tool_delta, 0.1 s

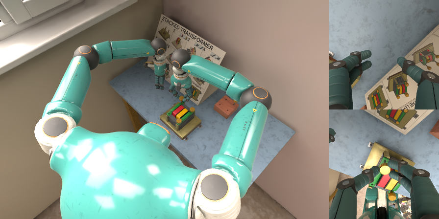R 33 781 569, 2 100 -1, 95 -2 -30, 16, tips 0 -17 145, 12 15 146, -12 17 146. L -61 840 709, 0 100 0, 20 0 98, 49, tips 0 34 146, 12 -32 147, -12 -32 147. Base. Camera 916, -5 84 54, 100 6 0

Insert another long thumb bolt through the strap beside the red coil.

R500500511500500500485t500504499i500498499m500497499 L500500500500500500500t500500500i500500500m500499500 B500500500
